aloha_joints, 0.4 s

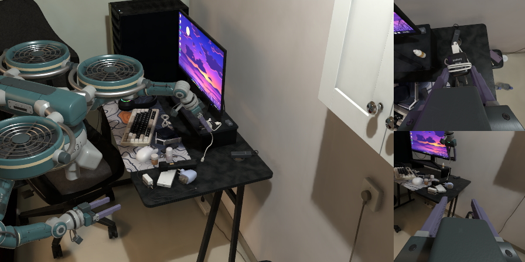R joints 18 60 -71 122 -157 -10 -172, 259 -7 924, 38 92 -14, 93 -37 9, 54. L joints 57 74 -48 71 59 -73 40, 398 556 971, 35 36 -86, 71 -71 0, 47. Torso joints 557. Camera 1054 -1220 2156, -31 78 -54, 92 38 3
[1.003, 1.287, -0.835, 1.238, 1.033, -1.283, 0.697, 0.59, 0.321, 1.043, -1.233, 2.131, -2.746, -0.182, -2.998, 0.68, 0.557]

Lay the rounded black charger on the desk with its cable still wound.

[0.889, 1.139, -0.892, 1.229, 0.912, -1.166, 0.872, 0.48, 0.320, 1.042, -1.233, 2.129, -2.746, -0.182, -2.998, 0.68, 0.557]
